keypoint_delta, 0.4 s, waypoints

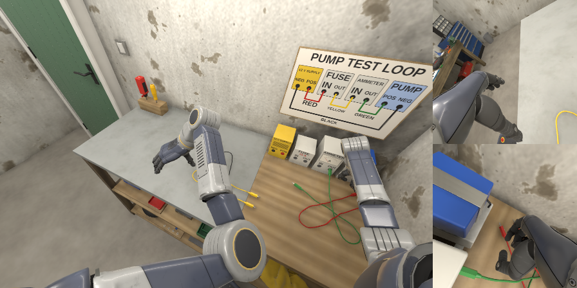R 551 632 383, -6 98 20, 84 15 -52, 10, tips 17 29 106, 17 65 108, 7 44 73, -10 41 63, -22 40 56. L -145 492 376, 1 100 1, 100 -1 3, 96, tips 15 12 123, 21 -106 124, 4 -106 125, -13 -107 122, -28 -104 102. Base. Camera 688, 0 72 70, 100 0 0

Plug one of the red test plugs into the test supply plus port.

R519508469539508480530499481t500500500i500500500m500500501r500500503l500500503 L500500500500500501500500501 B500500500
